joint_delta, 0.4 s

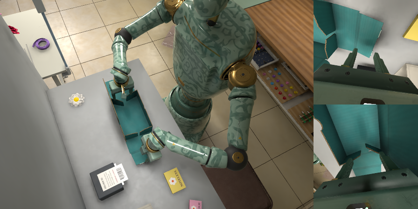R joints 63 19 -60 101 111 -141 37, 468 -78 79, 2 0 -100, 99 -11 2, 78. L joints 78 53 -79 106 97 -91 -108, 517 248 74, 20 -9 -97, 14 99 -6, 48. Torso joints 290. Base. Camera 687 479 1117, -30 -36 -88, -86 51 8

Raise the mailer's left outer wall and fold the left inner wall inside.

R486497503492489503486501 L365610541539145770437500 B500500500
